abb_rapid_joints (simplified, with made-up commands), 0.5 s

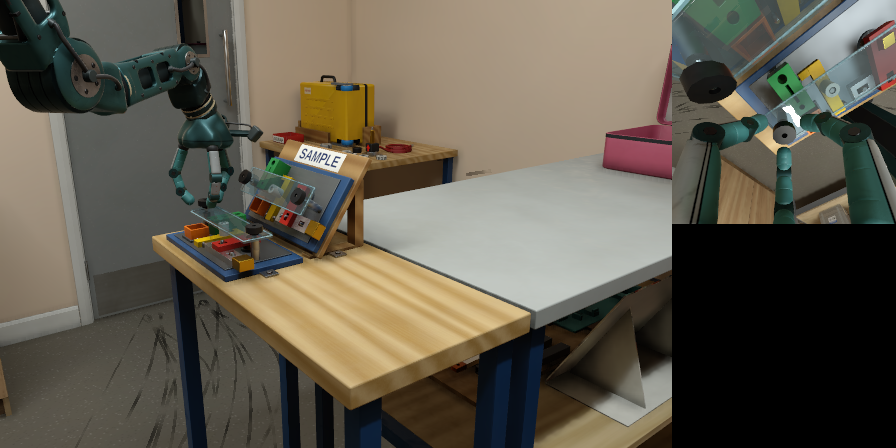R joints -39 24 75 -8 -65 -166, 461 291 927, -9 -5 -99, -89 -44 10, 42, tips 0 -30 152, 26 15 152, -25 15 153. Torso joints 825. Base. Camera 91 -719 1192, 52 80 -29, 84 -55 -1
MoveAbsJ [-38.7,23.6,74.7,-7.9,-65.0,-166.5], v10, fine, tool0;
g_MoveTo 42.4;
Set_thumb [0.0,-29.7,152.2];
Set_index [25.5,14.7,152.2];
Set_middle [-25.5,14.7,152.6];
Set_torso [824.9];
Set_base [0.0,0.0,0.0];

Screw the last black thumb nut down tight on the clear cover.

MoveAbsJ [-39.5,24.1,73.9,-13.4,-66.5,-156.1], v50, fine, tool0;
g_MoveTo 9.5;
Set_thumb [0.0,-18.7,152.2];
Set_index [15.3,8.6,150.6];
Set_middle [-13.7,8.1,150.7];
